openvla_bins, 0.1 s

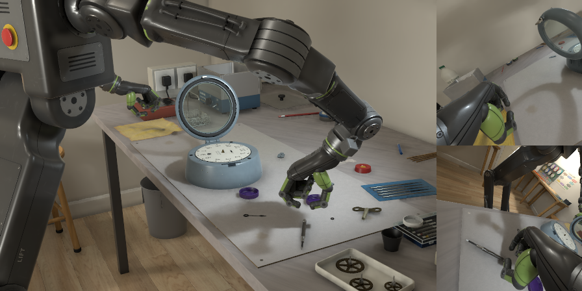R 184 135 1152, 3 95 30, -97 -5 25, 8, tips 18 30 107, 18 63 108, 6 43 74, -10 40 66, -21 39 60. L -215 -96 1726, 40 89 22, -86 45 -23, 3, tips 17 -34 107, 18 -60 107, 6 -43 74, -10 -40 66, -21 -39 59. Base. Camera 554, -4 -94 -33

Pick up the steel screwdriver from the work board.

128 135 129 128 126 128 21 128 128 128 128 128 128 128 128 128 128 128 128 128 128 128 128 128 128 128 128 128 8 128 128 128 128 128 128 128 128 128 128 128 128 128 128 128 128 128 128
